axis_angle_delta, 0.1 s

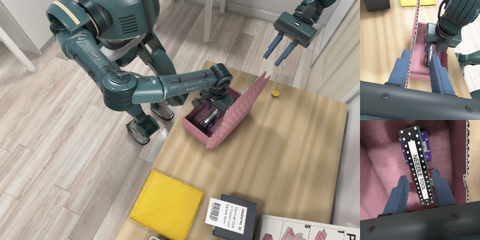R 486 -19 63, 1 0 -100, -100 2 -1, 35. L 571 123 292, -7 -77 -64, -100 8 1, 30. Base. Camera 723 -426 865, -34 32 -88, 74 67 -4

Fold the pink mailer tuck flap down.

right position: -0.4 -1.1 4.0; rotation: 0.57 -0.82 -0.02 0.3; gripper: 0.2
left position: 0.9 -3.5 -1.5; rotation: -0.28 0.30 0.91 3.4
base: 0.0 0.0 0.0
